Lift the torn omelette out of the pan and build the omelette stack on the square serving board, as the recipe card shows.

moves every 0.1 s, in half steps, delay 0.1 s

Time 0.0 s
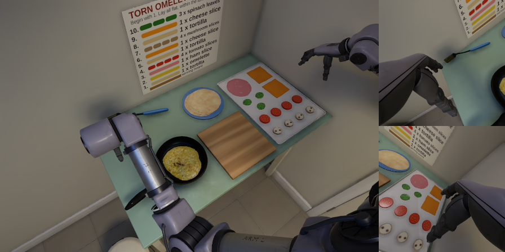C555 R629662428500600500445500584096t515488623i526605624m505606625r484606622l460602603e695639350 L438662340500600500555500416096t515512623i526395624m505394625r484394622l460398603e502644265

hold
Rm500498500
Rm500481499r501490501l500498501
Rm500456485r504458494l505476507
Rm500446462r505437467l511447495
Ri500499500m500461457r503451447l512441467
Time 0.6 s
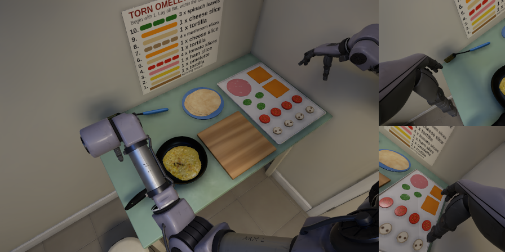C555 R629662428500600500445500584091t515488623i526605624m505582622r486588622l462594607e695639350 L438662340500600500555500416096t515512623i526395624m505394625r484394622l460398603e502644265

Rm500484471r501480455l507464454
Rl501492468
Ri500501500m500499494r500501494l499502486
Rm500500495l500501494
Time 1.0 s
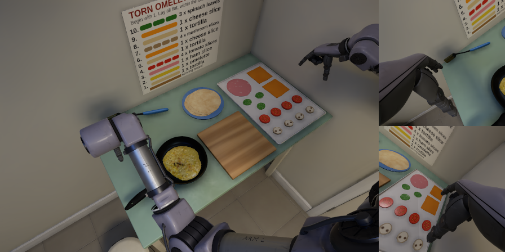C555 R630662428500600500445500584071t515488623i526604625m505543579r489540568l473536566e695639350 L438662340500600500555500416096t515512623i526395624m505394625r484394622l460398603e502644265

Rr500500499 B503504505
B510515517
B518528533
B525539545
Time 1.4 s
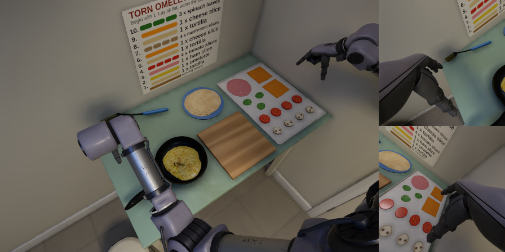C555 R624662428501600500444500583072t515488623i526605625m505543574r489540566l473537560e691639352 L434662336500600500556500417096t515512623i526395624m505394625r484394622l460398603e500644263

B527543549
B525540545
B519529534
B511516519
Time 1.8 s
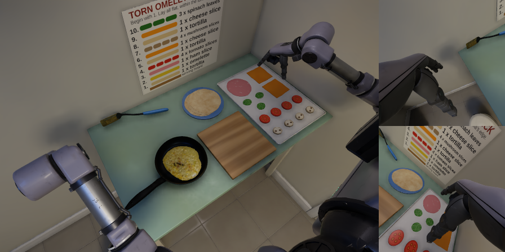C555 R582662428500600500433500574072t515488623i526605625m505543574r489540566l473537560e659639362 L406661311500600500567500426096t515512623i526395624m505394625r484394622l460398603e482644248

hold
hold
hold
hold
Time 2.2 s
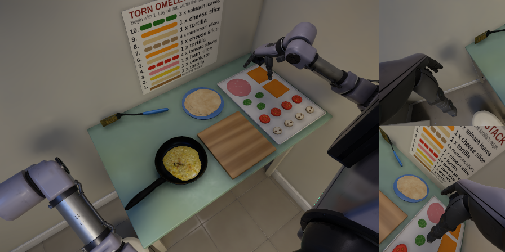C555 R572662427501600500431500572072t515488623i526605625m505543574r489540566l473537560e651639363 L401662305500600500569500428096t515512623i526395624m505394625r484394622l460398603e478644244

hold
hold
R489514500500492500500t500502501i500498501
R477530501501482502500t500505501i499495501
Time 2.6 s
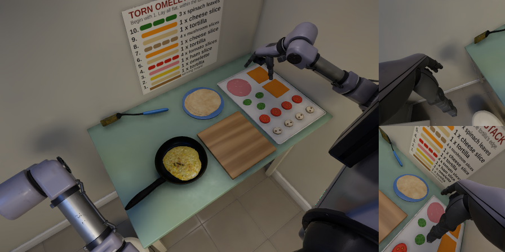C555 R573662427500600500431500572072t515488623i526605625m505543574r489540566l473537560e652639363 L401662305500600500569500428096t515512623i526395624m505394625r484394622l460398603e478644244

R464544502502472504500t500508501i499492501
R459552506502466504500t500510501i499491500
R457562505501464502500t500511501i499490500
R456568504502464504500i499490495
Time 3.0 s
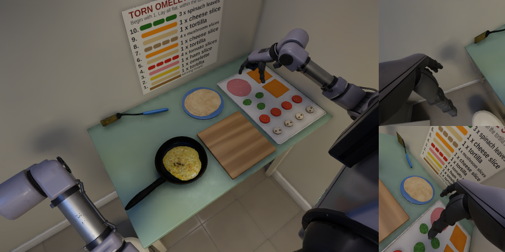C555 R566670428499600500418499558059t515495624i525596626m505543574r489540566l473537560e643646361 L401662305500600500569500428096t515512623i526395624m505394625r484394622l460398603e478644244

R456576504502464504500i499490490
R457578505503464503500t500502496i500491487
R457582505503464503500t500505492i499491489
R457584505502466504500t500508488i499491494
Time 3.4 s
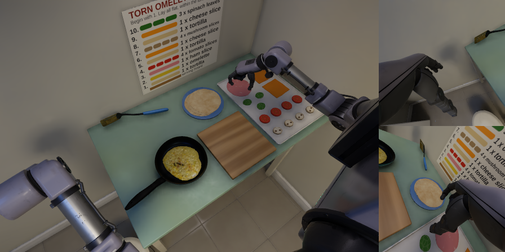C555 R555689429496600501405496530041t515505623i524579613m505543574r489540566l473537560e626652359 L401662305500600500569500428096t515512623i526395624m505394625r484394622l460398603e478644244

R467566503501472502500t500509487i499491498
R477546501503480501500t500510491i499495500
R487526501t500510496i499495500
R498508501500498500500t500510499i500495500
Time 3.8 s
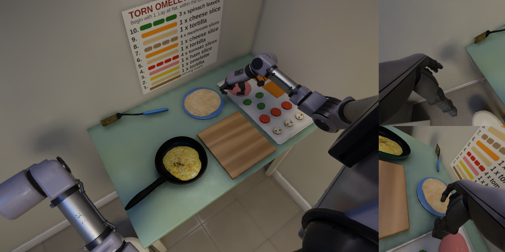C555 R549701430495600500401495513026t515516610i523570610m505543574r489540566l473537560e617652360 L401662305500600500569500428096t515512623i526395624m505394625r484394622l460398603e478644244

Rt500505500
R500500500
Rt500501500
R500502500 L500502500
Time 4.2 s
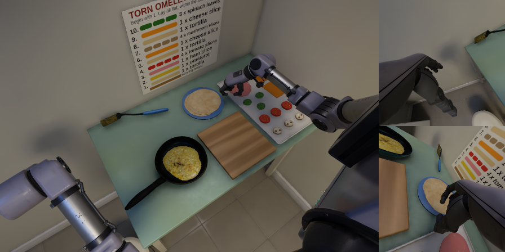C555 R548702430495600500401495512015t515524609i523565610m505543574r489540566l473537560e616652360 L401662305500600500569500428096t515512623i526395624m505394625r484394622l460398603e478644244

R500510500t500503499e502512499 L500512500e500512500
R500518500t500500499i500498499e500520500 L500520500e500520500
R500518500t500503498i499495498m500500498r500500498l500500498e502520499 L502518499e500518500
Rt500501500i500501500m500500501r500501500l500500499
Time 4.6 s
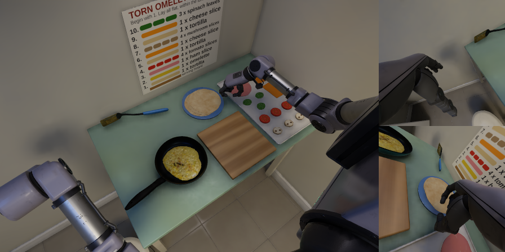C555 R548704430495600500401495512013t516526608i522565610m505543574r489540566l473537560e616654360 L401664305500600500569500428096t515512623i526395624m505394625r484394622l460398603e478646244

Ri500502501m500500501l500500501
Rr500500501l500500501
hold
hold
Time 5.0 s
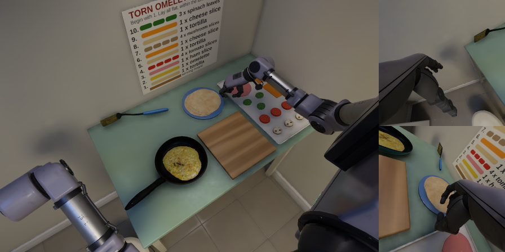C555 R548705430495600501401495512011t516528608i522565610m505543574r489540566l473537560e616655360 L401665305500600500569500428096t515512623i526395624m505394625r484394622l460398603e478647244

R502516499
R502528499
R501520497
R500506500
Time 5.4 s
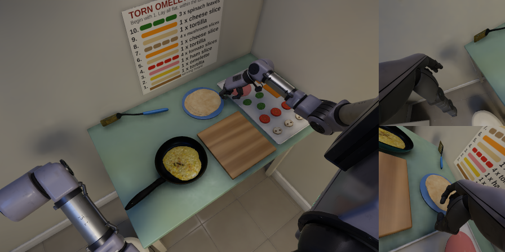C555 R549709430495600500401495512012t516528608i522565610m505543574r489540566l473537560e616655360 L401665305500600500569500428096t515512623i526395624m505394625r484394622l460398603e478647244

hold
hold
R482518510
R466534517502500499500
R458536520
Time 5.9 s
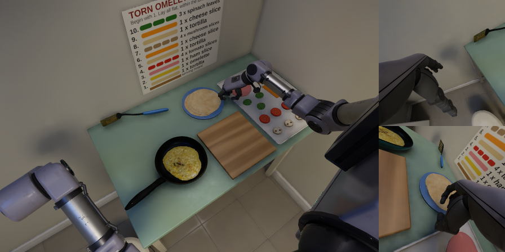C555 R546712431495600500401495512012t516528608i522565610m505543574r489540566l473537560e614655361 L401665305500600500569500428096t515512623i526395624m505394625r484394622l460398603e478647244

R468532516
R482520510
hold
R500500500
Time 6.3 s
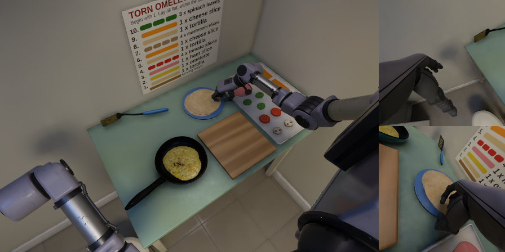C555 R541717434495600501401495512012t516528608i522565610m505543574r489540566l473537560e603653364 L401665305500600500569500428096t515512623i526395624m505394625r484394622l460398603e478647244

hold
hold
R498504501
R496506502
R494506502
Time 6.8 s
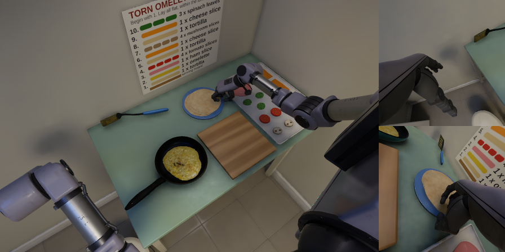C555 R540717434495600501401495512012t516528608i522565610m505543574r489540566l473537560e603653364 L401665305500600500569500428096t515512623i526395624m505394625r484394622l460398603e478647244

R495506504
R495506504
R493506505
R494508502
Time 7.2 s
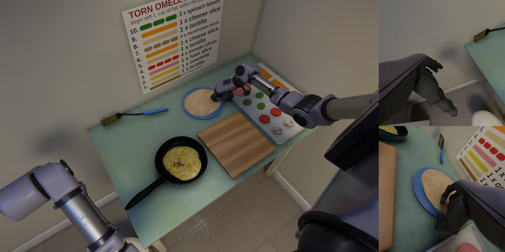C555 R539719435495600501401495512012t516528608i522565610m505543574r489540566l473537560e601652365 L401665305500600500569500428096t515512623i526395624m505394625r484394622l460398603e478647244

R494508502
R495506504
R495506504
R497506503
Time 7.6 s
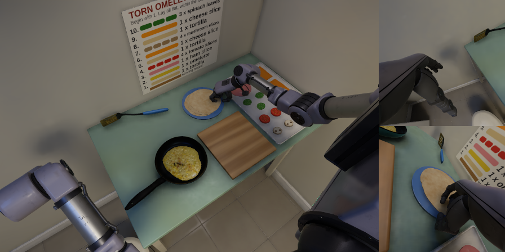C555 R538720436495600501401495512012t516528608i522565610m505543574r489540566l473537560e599651366 L401665305500600500569500428096t515512623i526395624m505394625r484394622l460398603e478647244

R496508502
R502500499
hold
Ri500502501
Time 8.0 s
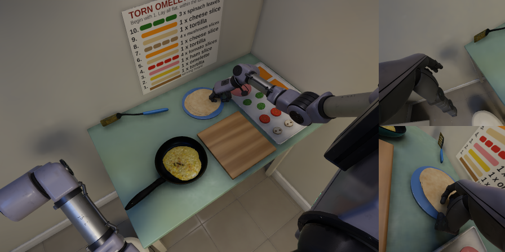C555 R538720436495600501401495512011t516528608i522564609m505543574r489540566l473537560e598650366 L401665305500600500569500428096t515512623i526395624m505394625r484394622l460398603e478647244

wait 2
Ri500502501
Rt500503500i500499501
R502504499t500506500i500496500
Rt500505500i500495500
Ri500495500
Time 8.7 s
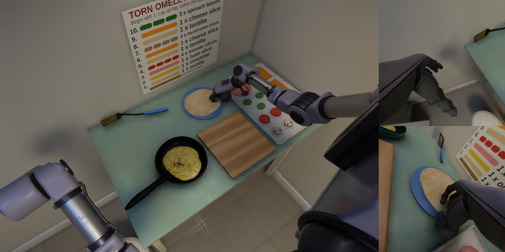C555 R538721436495600501401495512007t516531608i522563609m505543574r489540566l473537560e598650366 L401665305500600500569500428096t515512623i526395624m505394625r484394622l460398603e478647244

R502504499i500496500
Rt500501500i500496501
R502504499t500502500i500496501
Rt500504500i500496501
Rt500504500i500495500
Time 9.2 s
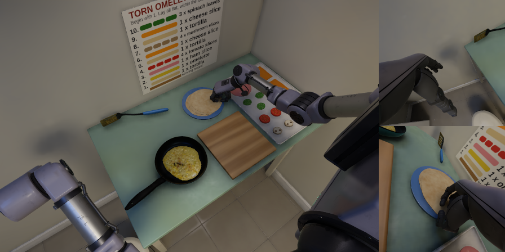C555 R538721436495600501401495512001t516534608i522557609m505543574r489540566l473537560e598650366 L401665305500600500569500428096t515512623i526395624m505394625r484394622l460398603e478647244

Rt500504500i500495500
Rt500504500i500501501
Rt500504500
Rt500504499
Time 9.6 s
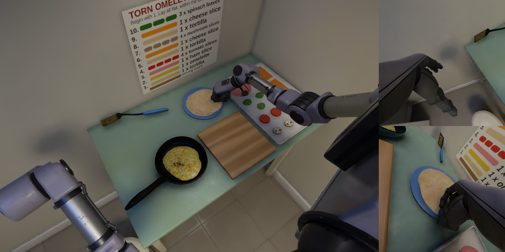C555 R538721436495600501401495512000t516538609i521553609m505543574r489540566l473537560e598650366 L401665305500600500569500428096t515512623i526395624m505394625r484394622l460398603e478647244

Rt500505500
hold
Rt500504500
Rt500505500
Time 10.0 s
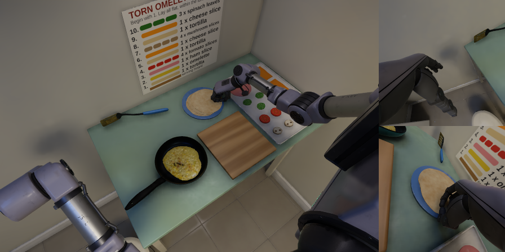C555 R538721436495600501401495512000t516543609i522555609m505543574r489540566l473537560e598650366 L401665305500600500569500428096t515512623i526395624m505394625r484394622l460398603e478647244

R499502498t500501499i500499500
R493486499t501504497i500495498m500500498r500500498l500500498
R485466500499498503500t501506496i499493497m500500497r500500497
R477444503501498506500m500500497r500500497l500500497
R472428505501500508500m500500497r500500497
